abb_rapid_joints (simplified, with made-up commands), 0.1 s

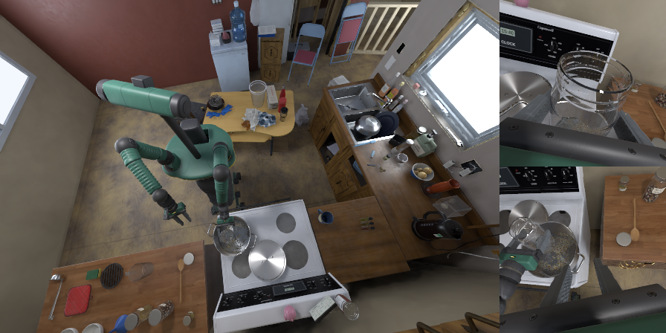R joints 54 13 77 116 -22 33 17, 511 -49 466, 45 16 -88, 30 -95 -1, 40. L joints 7 49 15 122 8 -56 -14, 642 171 283, 91 -1 -42, 0 -100 1, 91. Torso joints 927. Base. Camera 670 402 1528, -40 0 -92, 14 99 -7
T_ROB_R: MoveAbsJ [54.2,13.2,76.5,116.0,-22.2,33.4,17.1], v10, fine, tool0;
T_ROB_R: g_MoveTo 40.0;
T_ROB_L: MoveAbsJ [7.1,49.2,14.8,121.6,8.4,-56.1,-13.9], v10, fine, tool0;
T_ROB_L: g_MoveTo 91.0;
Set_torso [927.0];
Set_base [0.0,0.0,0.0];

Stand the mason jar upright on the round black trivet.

T_ROB_R: MoveAbsJ [56.9,13.4,78.0,116.5,-21.3,32.9,15.3], v400, fine, tool0;
T_ROB_L: MoveAbsJ [6.1,49.0,15.1,121.6,10.0,-56.2,-14.7], v400, fine, tool0;
T_ROB_L: g_MoveTo 80.9;
Set_base [12.0,-44.3,-1.9];
